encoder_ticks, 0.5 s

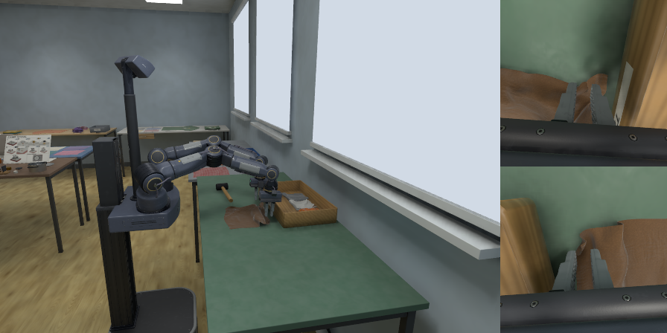R joints -27 89 -82 50 -116 -80 70, 637 -166 55, -7 0 -100, -100 -1 7, 18. L joints 3 78 36 46 -55 78 -59, 635 81 53, -8 -2 -100, 100 1 -8, 18. Torso joints 594. Base. Camera 260 -1587 688, 19 95 -25, 98 -19 0
1745,3062,1119,2621,728,1137,2839,18,2080,2931,2462,2568,1420,2938,1377,18,594,0,0,2048

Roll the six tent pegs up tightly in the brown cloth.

1623,3044,1118,2749,740,1178,2837,51,2212,2828,2536,2761,1437,2827,1388,34,594,0,0,2048
